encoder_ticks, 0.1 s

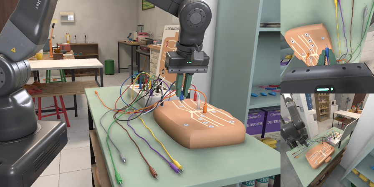R joints 81 38 78 17 67 -102, 137 -507 162, 27 7 -96, -24 97 1, 11. Torso joints 445. Camera -551 -450 342, 96 9 -26, 10 -100 0
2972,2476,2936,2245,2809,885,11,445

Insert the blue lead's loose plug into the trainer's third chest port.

3022,2534,2840,2425,2897,819,0,445
